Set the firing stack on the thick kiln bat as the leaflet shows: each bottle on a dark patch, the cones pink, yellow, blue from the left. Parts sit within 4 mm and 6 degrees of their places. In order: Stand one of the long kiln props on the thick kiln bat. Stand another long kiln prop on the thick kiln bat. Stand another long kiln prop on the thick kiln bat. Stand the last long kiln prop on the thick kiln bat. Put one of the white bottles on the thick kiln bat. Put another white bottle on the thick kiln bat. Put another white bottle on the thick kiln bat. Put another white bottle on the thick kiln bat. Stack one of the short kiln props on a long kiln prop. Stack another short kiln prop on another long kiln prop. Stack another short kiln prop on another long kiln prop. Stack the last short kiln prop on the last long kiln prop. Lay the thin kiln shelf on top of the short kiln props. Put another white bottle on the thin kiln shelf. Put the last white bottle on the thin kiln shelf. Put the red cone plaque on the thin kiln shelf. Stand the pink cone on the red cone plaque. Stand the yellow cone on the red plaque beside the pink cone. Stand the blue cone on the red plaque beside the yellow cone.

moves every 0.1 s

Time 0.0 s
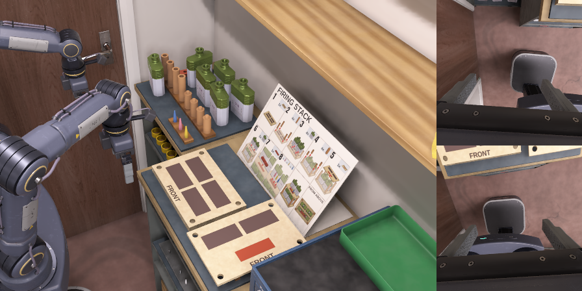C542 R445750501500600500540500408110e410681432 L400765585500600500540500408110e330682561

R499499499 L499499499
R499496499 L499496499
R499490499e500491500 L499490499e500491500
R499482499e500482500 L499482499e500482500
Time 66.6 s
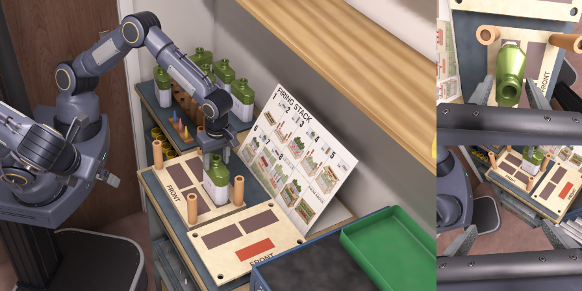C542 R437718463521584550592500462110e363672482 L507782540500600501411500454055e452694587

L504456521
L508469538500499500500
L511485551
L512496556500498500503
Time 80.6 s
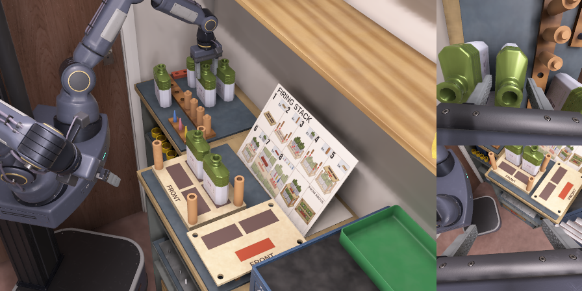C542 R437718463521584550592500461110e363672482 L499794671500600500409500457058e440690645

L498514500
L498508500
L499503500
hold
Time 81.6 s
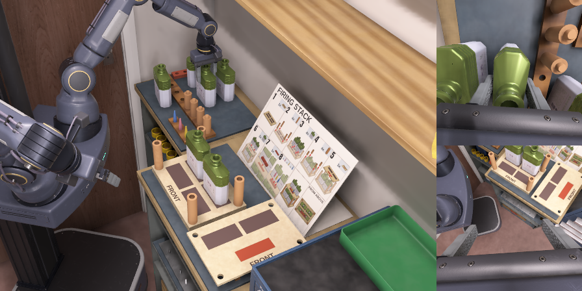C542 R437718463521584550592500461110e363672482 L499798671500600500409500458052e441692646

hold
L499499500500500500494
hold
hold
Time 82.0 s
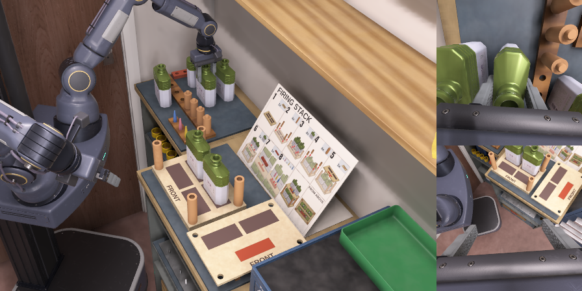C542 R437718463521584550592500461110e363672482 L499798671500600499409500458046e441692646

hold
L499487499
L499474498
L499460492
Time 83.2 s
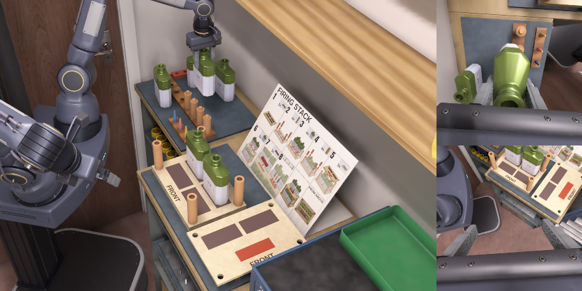C542 R437718463521584550592500461110e363672482 L497761638500600500410500457046e423677635

L497484448
L497485447
L496485448
L496484448
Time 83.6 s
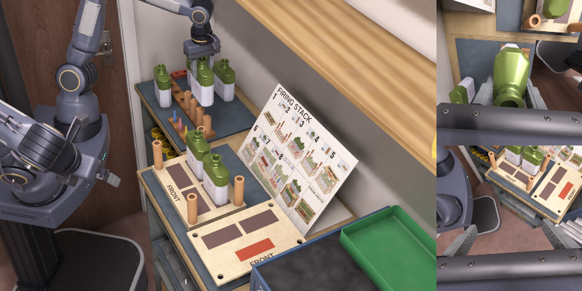C542 R437718463521584550592500461110e363672482 L496755616500600500410501457046e422675632

L497484448
L497484448e506498484
L496482449499499500500
L496478449
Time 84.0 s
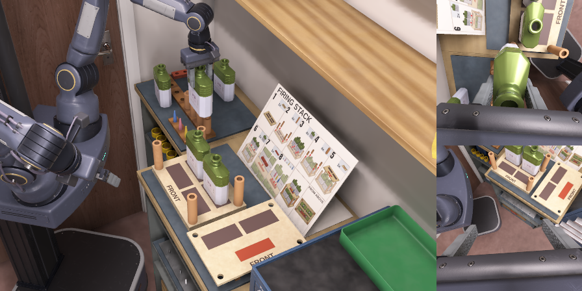C542 R437718463521584550592500461110e363672482 L495748593500600500410500456046e424674625

L496477452
L497480451
L497484449
L496490448
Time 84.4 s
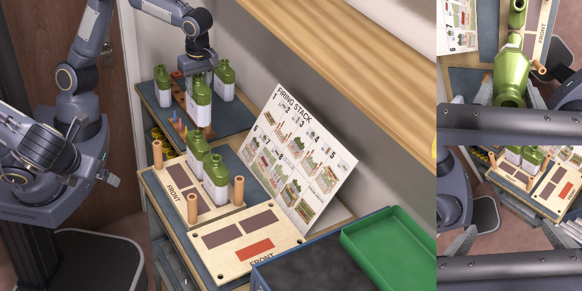C542 R437718463521584550592500461110e363672482 L494741571500600500410500456046e429674617

L496496447
L496499446
L497500447500499500500
L496506448
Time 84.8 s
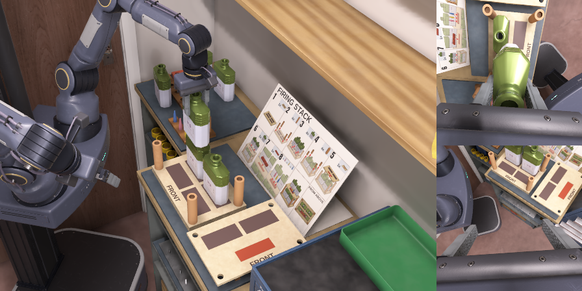C542 R437718463521584550592500461110e363672482 L492741547500600501411500455046e435678603

L496516455
L497532466
L498544480
L499550490
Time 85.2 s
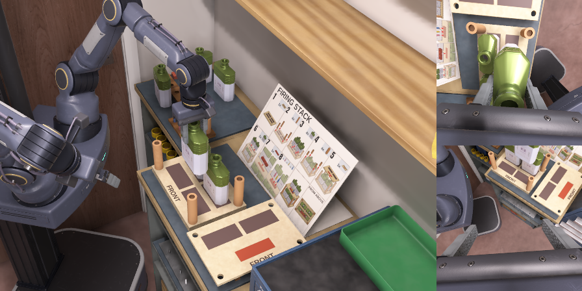C542 R437718462521584550592500461110e363672482 L492757534500600500411500455046e440682593

L499553494
L499551495
L499550496
L499540498
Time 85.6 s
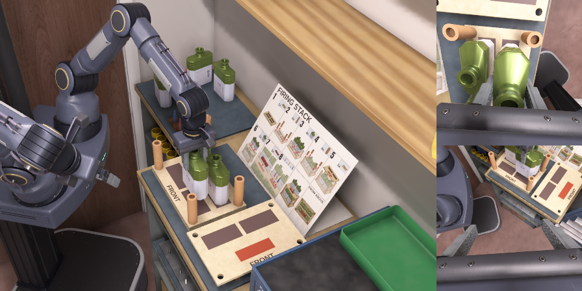C542 R437718462521584550592500461110e363672482 L491780531500600500411500455046e446688587

L499528500
L499514501
hold
hold
hold
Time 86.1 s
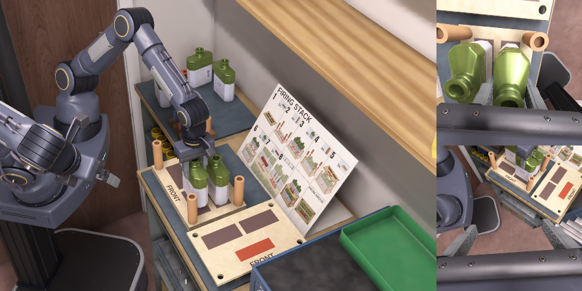C542 R437718462521584550592500461110e363672482 L491785531500600500411500455046e448690585

hold
hold
L499498502
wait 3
L499508502499499500500
L500517503
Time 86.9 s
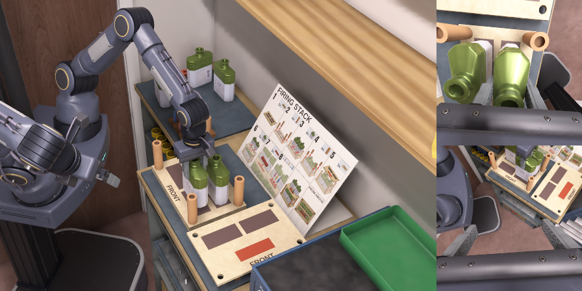C542 R437718462521584550592500461110e363672482 L491787531500600500411500454046e448691586

L500516503
L500509501499500499500
L499503501
L499501502500500500510
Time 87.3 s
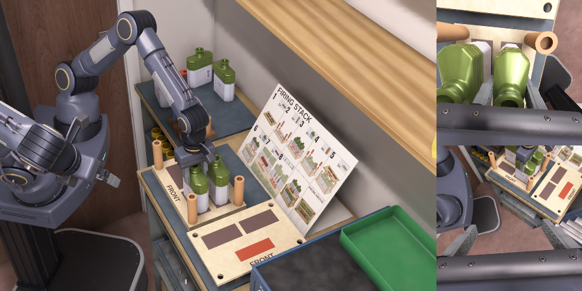C542 R437718462521584550592500461110e363672482 L492792531501600499411500454046e450692585

L499500502500500500509
L499501502
hold
hold
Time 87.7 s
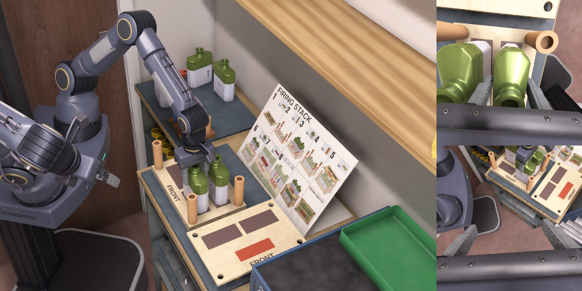C542 R437718462521584550592500461110e363672482 L492793531501600499411500454055e450692585

hold
hold
hold
L499483501
L499466501
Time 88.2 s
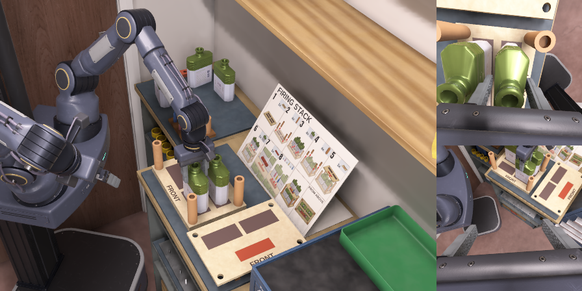C542 R437718462521584550592500462110e363672482 L492788531501600499411500454055e449692585

L498454504
L496451510
L492460526501501501500
L488475542502502501500
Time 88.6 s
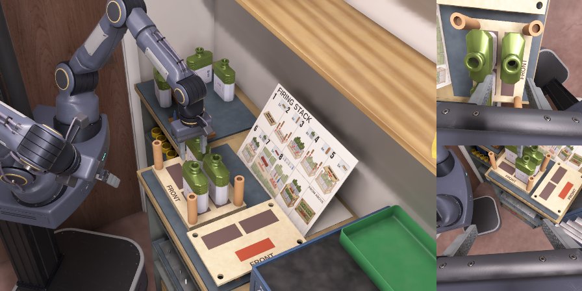C542 R437718462521584550592500462110e363672482 L489770539500600500411500455055e443684593

L486488552502502501500
L485496555502502501503
L484499556502502501500
L484500555503502502500
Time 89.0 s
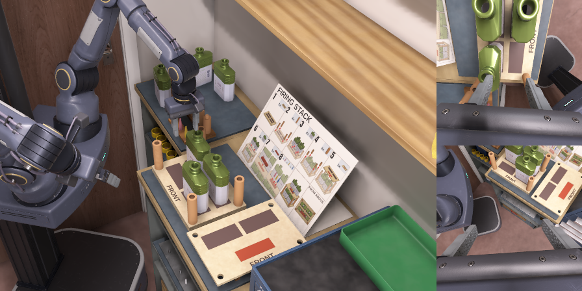C542 R437718463521584550592500462110e363672482 L483768562499600502409500458057e434677609

L485500555503502502500
L485501554502502501500
L484502555502502501500
L484502556503502501500
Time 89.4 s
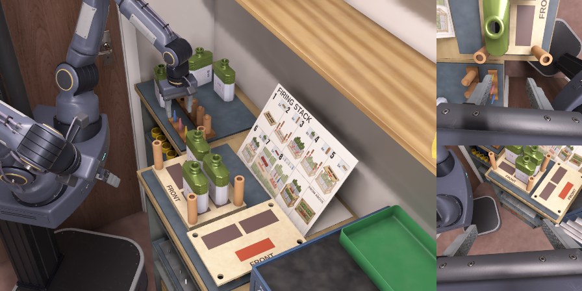C542 R437718463521584550592500462110e363672482 L477769586498600506408500461058e424673622

L484502556503502501500
L485503555502502501500
L485503555502502501500
L484502554503501501500
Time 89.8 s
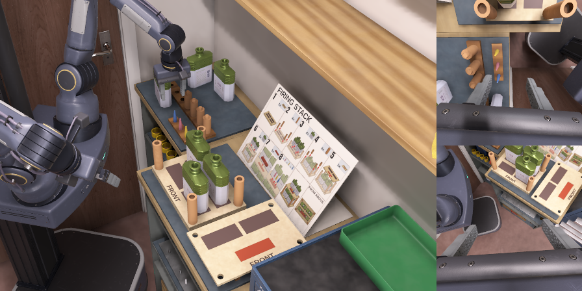C542 R437718463521584550592500462110e363672482 L471770607497600508407500463058e412672632

L484502554503501501500
L485502555502502501500
L485502555502502501500
L485502554503502501500
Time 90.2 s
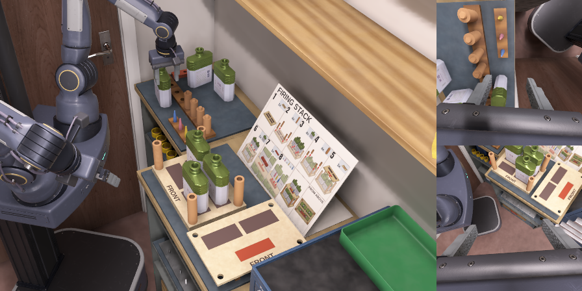C542 R437718463521584550592500462110e363672482 L465772630495599511406499465058e402672636

L484503555503502500500
L484503556503502500500
L485502554503502501500
L485502555503502501500
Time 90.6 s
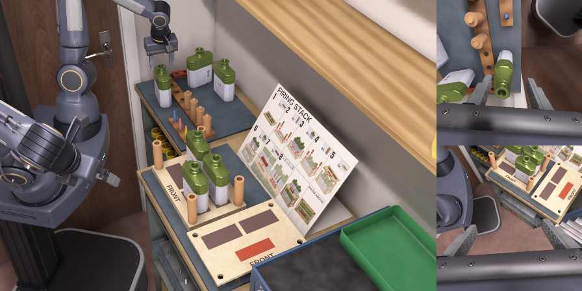C542 R437718463521584550592500462110e363672482 L458773654495599515405500468058e397672637

L485502554502502501500
L485502555503502500500
L485503554503502500500
L485504551503501501500
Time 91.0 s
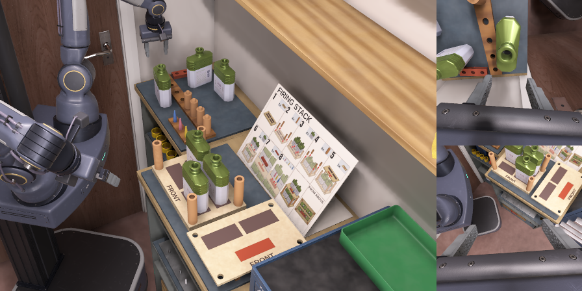C542 R437718463521584550592500461110e363672482 L451774680494598518404500471058e399672637

L489510540502501501500
L493514528
L496510514501501500500
hold
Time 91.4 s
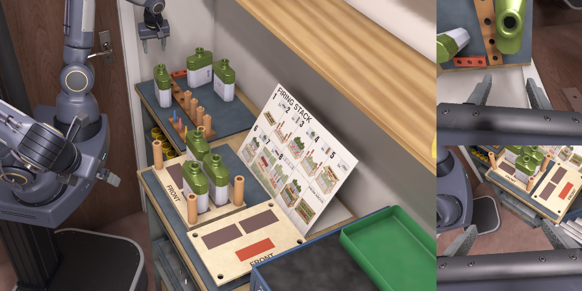C542 R437718463521584550592500461110e363672482 L449779691494598520404499473058e406673638

L499500500
hold
L500500498
L504499488497499499500
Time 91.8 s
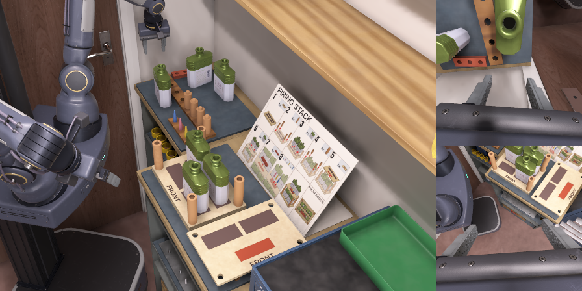C542 R437718463521584550592500461110e363672482 L449779690494598520404500473058e406673638

L509500477493499497500
L513500466490499496500
L514500461489499496500
L512500467490499497500
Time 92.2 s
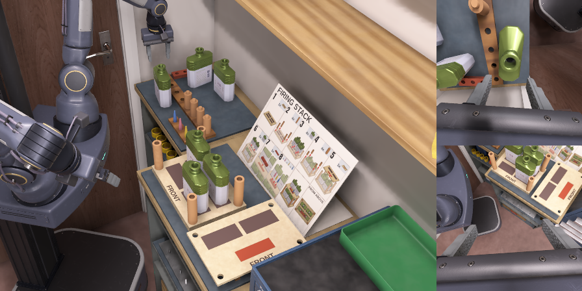C542 R437718463521584550592500461110e363672482 L455779675499600505404501471058e404672637

L508500477493499498500
L504500488496499499500
L501500496
hold
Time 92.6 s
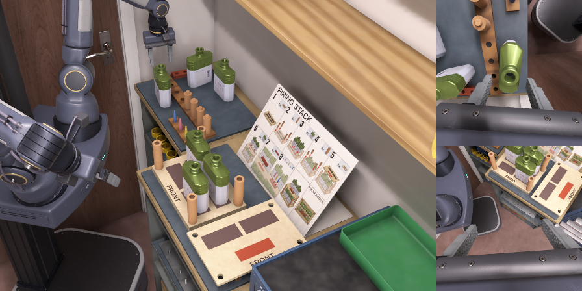C542 R437718463521584550592500461110e363672482 L456779671500600500405500470058e404672637

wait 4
L499500499
hold
hold
hold
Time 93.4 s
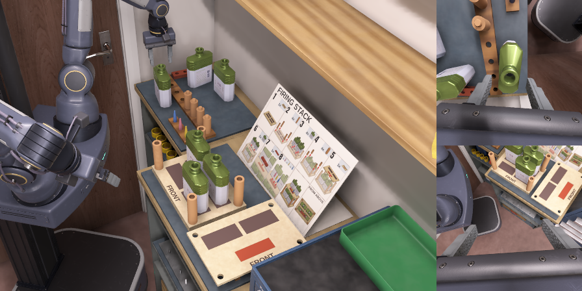C542 R437718463521584550592500461110e363672482 L456779671500600500405500470058e404672637

L499510500
L498521499500499500500
L498529499
L500531500500499499500
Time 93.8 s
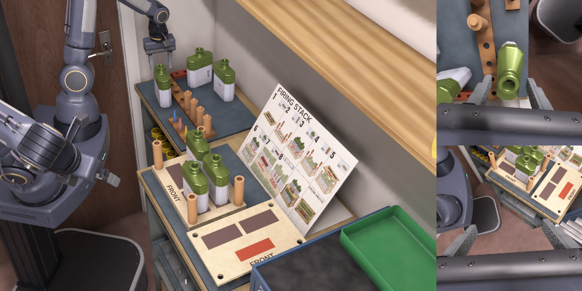C542 R437718463521584550592500461110e363672482 L456787670500600500405500469058e410674638

L499529500
L499522500
L499514500500500500500
L499508500
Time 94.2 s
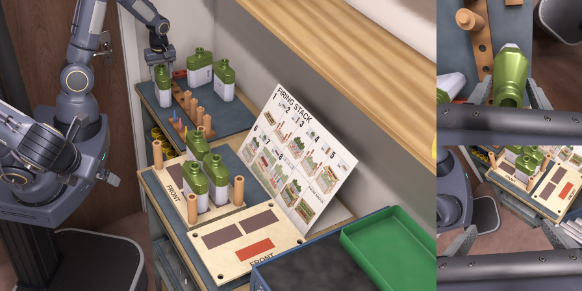C542 R437718463521584550592500461110e363672482 L456797670500600500405500468058e419677640

hold
hold
hold
L500499500500500500494
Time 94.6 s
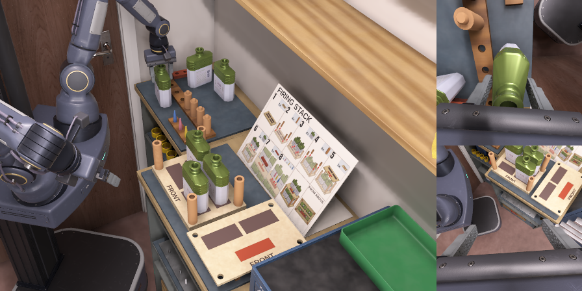C542 R437718463521584550592500461110e363672482 L456798670500600500405500468058e419677640

hold
hold
L499500500
hold
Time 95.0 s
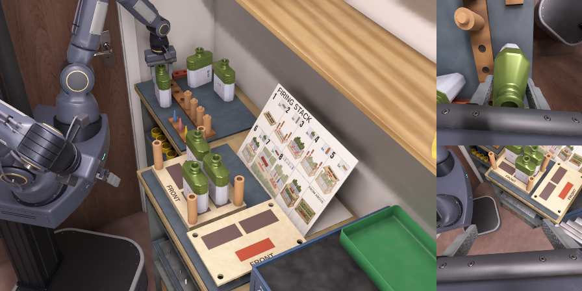C542 R437718463521584550592500461110e363672482 L456798670500600500405500468052e420677640

L499500500500500500494
hold
L499499500500500500494
hold
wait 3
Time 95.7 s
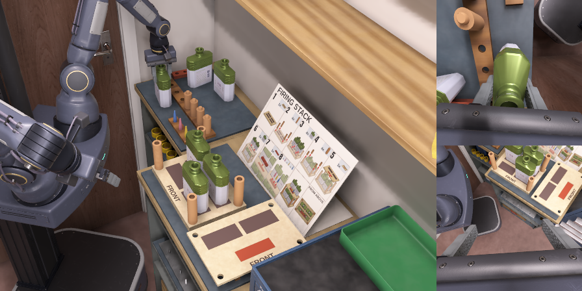C542 R437718463521584550592500461110e363672482 L456798670500600500405500468046e420677640

L499487500
L499474499
L500462492
L502455482
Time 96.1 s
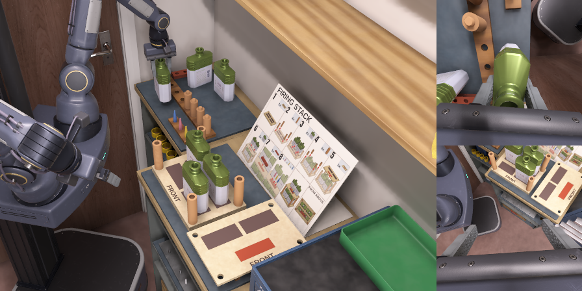C542 R437718463521584550592500462110e363672482 L456789669500600500405500468046e411674638

L505456469500499499500
L507462460500498499500
L508467454499498500500
L509470453499498500500
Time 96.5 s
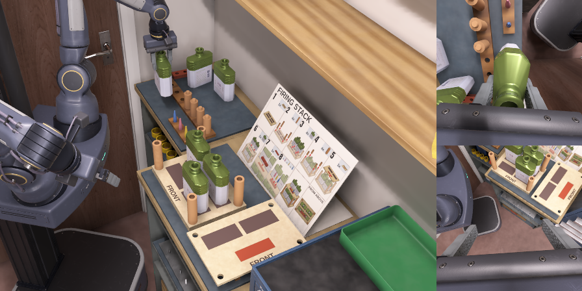C542 R437718463521584550592500461110e363672482 L459773654500600500406501466046e395672637

L509473450499498500500
L509477450499498500500
L509479449500498500500
L509479449
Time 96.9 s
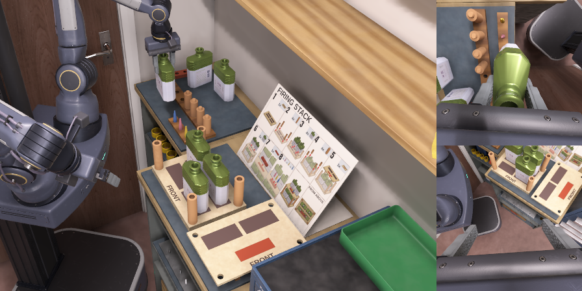C542 R437718463521584550592500461110e363672482 L463763635500600500407500464046e392672638

L509479449499499500500
L509479450499498500500
L509479449499498500500
L509478448499498499500
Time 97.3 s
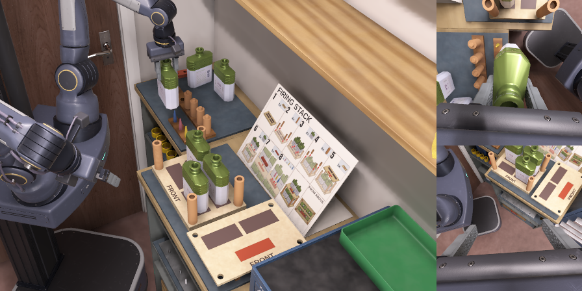C542 R437718463521584550592500461110e363672482 L467755613500600501408500461046e398672638

L509478448499498499500
L509478449500498500500
L509479450500498500500
L509481450499498500500
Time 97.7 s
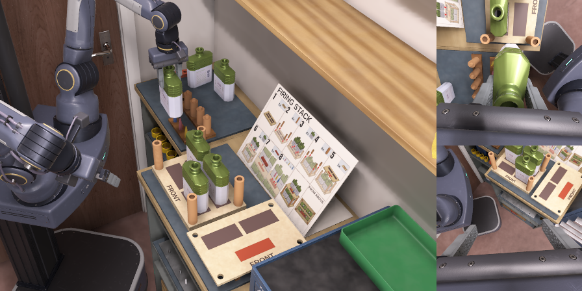C542 R437718463521584550592500461110e363672482 L471746590500600501409500458046e409671632

L508492451
L508505452499499500500e528501472
L507525461500498500500
L505540472
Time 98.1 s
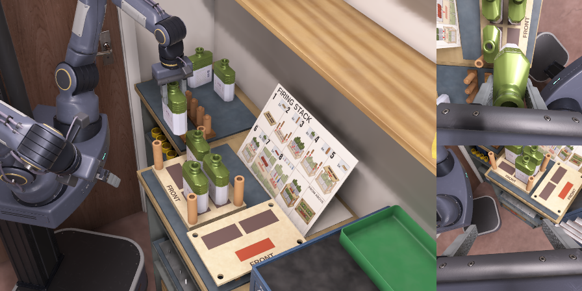C542 R437718463521584550592500461110e363672482 L476748567500600500410500455046e421672621

L503549483
L502552488
L501553492
L500552494
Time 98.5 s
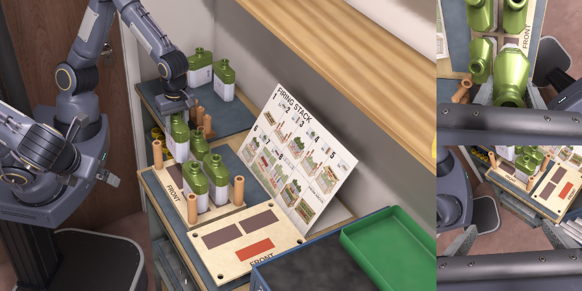C542 R437718463521584550592500461110e363672482 L477770560500600500411500455046e431675613

L500542498
L499530500500499500500
L499514501
L499504501
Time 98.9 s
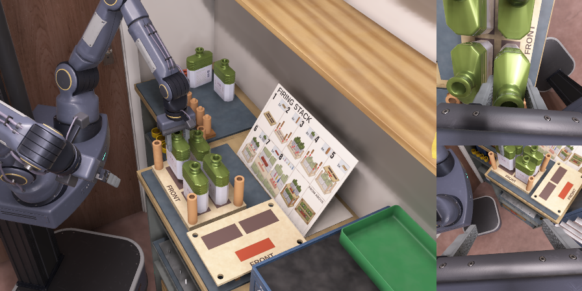C542 R437718463521584550592500461110e363672482 L477784559500600500411500454046e438679608

hold
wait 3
L500498502
hold
hold
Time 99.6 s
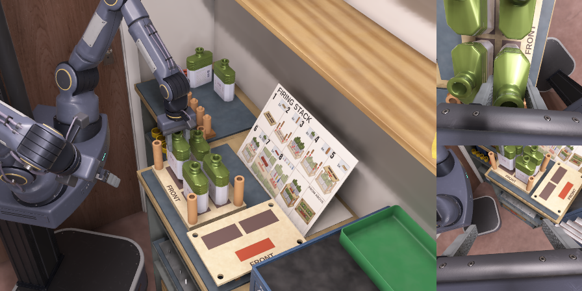C542 R437718463521584550592500461110e363672482 L477784559500600500411500454046e438679608

hold
L499510501
L498520501
L498519501
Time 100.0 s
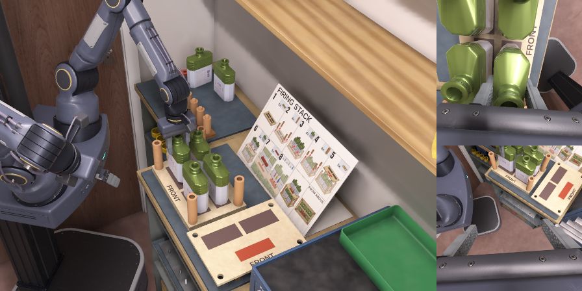C542 R437718463521584550592500461110e363672482 L477789559500600500411500454046e440680607

L499510501
L499504501
L499501501499500500510
L499500501499500500509
